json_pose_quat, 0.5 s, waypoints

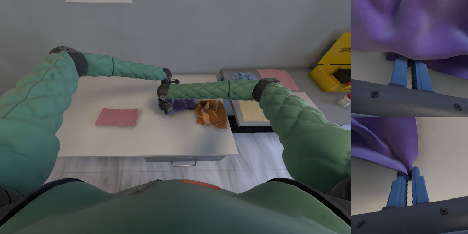R 656 64 841, 0 0 -100, -82 -57 -1, 8. L 837 67 816, 1 0 -100, -100 -3 -1, 8. Base. Head 0 56. Camera 138 1 1578, 55 0 -84, 0 -100 0
{"right": {"position": [0.656, 0.064, 0.841], "rotation": [0.003, -0.886, 0.464, 0.000], "gripper": 0.008}, "left": {"position": [0.837, 0.067, 0.816], "rotation": [0.003, -0.718, 0.696, -0.003], "gripper": 0.008}, "base": [0.000, 0.000, 0.000], "head": [-0.001, 0.979]}

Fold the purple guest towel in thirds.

{"right": {"position": [0.656, 0.063, 0.875], "gripper": 0.007}, "left": {"position": [0.837, 0.070, 0.846], "rotation": [0.003, -0.718, 0.696, 0.000], "gripper": 0.007}, "head": [0.011, 0.973]}
